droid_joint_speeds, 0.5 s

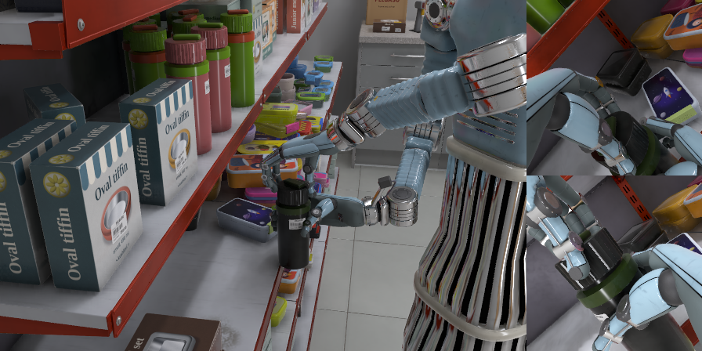R joints -3 13 -43 92 101 67 -1, 465 -138 109, 90 38 -21, 39 -92 0, 65, tips 15 50 129, 24 130 127, 6 132 127, -12 135 123, -28 135 106. L joints 85 30 -99 105 28 -37 72, 448 -156 188, 2 4 -100, -56 83 2, 62, tips 16 -52 129, 25 -129 128, 6 -131 127, -11 -124 122, -28 -127 107. Torso joints 476. Camera 964 741 695, -40 -81 -42, -89 45 -1

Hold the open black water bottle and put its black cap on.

[-0.01, -0.02, 0.01, -0.02, -0.02, -0.01, 0.01, 0.54, 0.000, 0.000, 0.000, 0.000, 0.000, 0.000, 0.000, 0.000, 0.000, 0.000, 0.000, 0.000, 0.000, 0.000, 0.000, 0.56, -0.45, -0.96, -1.14, -0.24, 2.40, -0.08, 0.57, 0.000, 0.000, 0.000, 0.000, 0.000, 0.000, 0.000, 0.000, 0.000, 0.000, -0.002, 0.000, 0.000, 0.000, 0.000, 0.003]
